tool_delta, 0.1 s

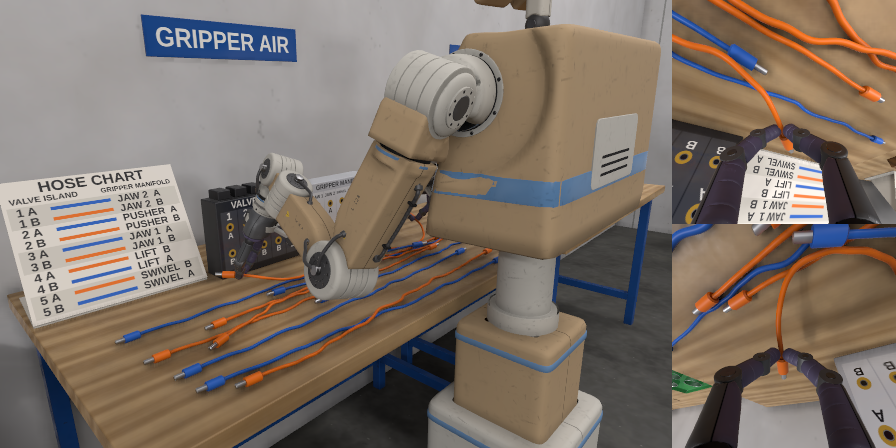R 224 349 1333, -10 90 43, -98 0 -22, 2, tips 0 -12 147, 0 6 148. L -209 351 919, -42 90 11, -26 0 -97, 2, tips 0 7 147, 0 -11 148. Base. Camera 416, -1 27 96, 100 3 0

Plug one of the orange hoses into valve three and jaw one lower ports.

R500500500500500500498t500508497i500488495 L500500500500500500498t500491496i500513495 B501507500
